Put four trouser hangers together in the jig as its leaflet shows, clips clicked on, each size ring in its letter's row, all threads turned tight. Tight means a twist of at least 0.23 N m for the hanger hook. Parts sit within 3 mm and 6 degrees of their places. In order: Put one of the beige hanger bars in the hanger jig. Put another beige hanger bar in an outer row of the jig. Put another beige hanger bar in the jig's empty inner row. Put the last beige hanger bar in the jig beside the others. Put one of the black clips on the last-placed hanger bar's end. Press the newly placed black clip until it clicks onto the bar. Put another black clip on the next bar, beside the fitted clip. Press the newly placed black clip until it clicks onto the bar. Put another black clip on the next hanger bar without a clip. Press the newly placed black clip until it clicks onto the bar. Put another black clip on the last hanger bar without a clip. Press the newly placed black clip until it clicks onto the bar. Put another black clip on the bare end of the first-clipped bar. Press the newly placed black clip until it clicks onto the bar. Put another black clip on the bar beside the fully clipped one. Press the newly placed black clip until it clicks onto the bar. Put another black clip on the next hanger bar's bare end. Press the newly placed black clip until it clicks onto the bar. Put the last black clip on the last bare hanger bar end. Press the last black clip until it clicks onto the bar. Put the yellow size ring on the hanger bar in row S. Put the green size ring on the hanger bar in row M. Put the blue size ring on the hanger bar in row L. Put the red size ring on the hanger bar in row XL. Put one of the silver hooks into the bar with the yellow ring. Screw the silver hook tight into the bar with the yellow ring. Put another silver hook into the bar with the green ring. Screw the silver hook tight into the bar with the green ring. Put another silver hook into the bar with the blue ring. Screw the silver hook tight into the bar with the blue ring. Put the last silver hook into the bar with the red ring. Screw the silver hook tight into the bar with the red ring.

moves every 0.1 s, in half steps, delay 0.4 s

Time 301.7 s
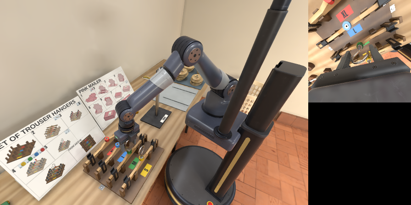C538 R477663370500600500550501586058e537552401

R502498501500496500500
R502498501500508500463
R502500501500550500500
R501500503500596500500
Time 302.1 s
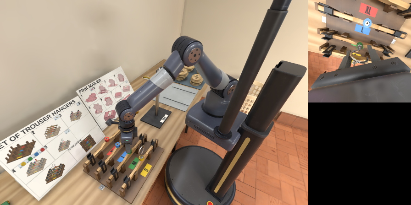C538 R477663370500600499488501599040e537552401

R501500503498618499500
R502498501498620499500
R502500501498622499500
R502500501498620499500
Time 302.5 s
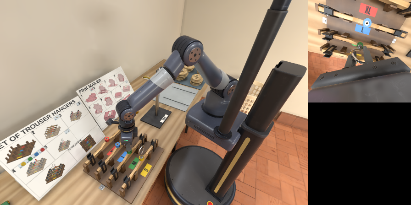C538 R477663370499600500512500599015e537552401

R502500501498618499500
R502500501498622499500
R502500501498622499500
R502500501498618499500
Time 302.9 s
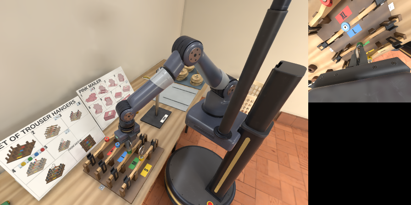C538 R477663371500600500585500552005e537552401

R502500501497618501500
R502500501497622501500
R500500500498620499500
R500500500498620499500
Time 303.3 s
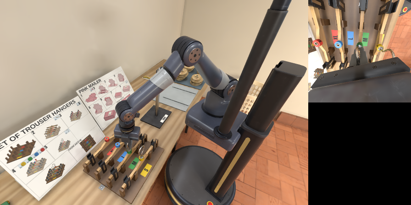C538 R477663371500600501597500476005e536552401

R502500501497620501500
R502498501499622502500
R502500501500622500500
R500500500498622499500
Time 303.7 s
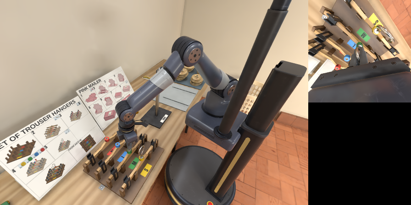C538 R477663371501600501532500405005e536552401

R502498501498622499500
R502498501500620500500
R502498501500620500500
R502498501500620500500
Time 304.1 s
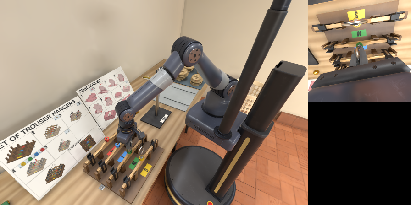C538 R477663370501600500446501416005e536552401

R502498501498622499500
R502498501498612499530
R502498501500570500500
R502498501500526500500
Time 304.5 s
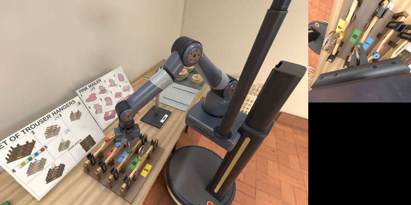C538 R477664370501600500401501490005e536552401

hold
hold
hold
R502500501500492500523
